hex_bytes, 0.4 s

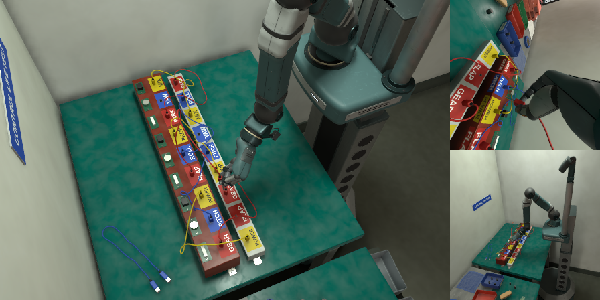R -5 1039 594, -62 79 1, -4 -2 -100, 2, tips 15 35 124, 16 60 126, 7 45 64. Base. Camera 1226, 0 83 55, 100 0 0

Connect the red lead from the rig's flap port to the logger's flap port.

9E693A8137246484E6FFF800800800800800800800800800800800800
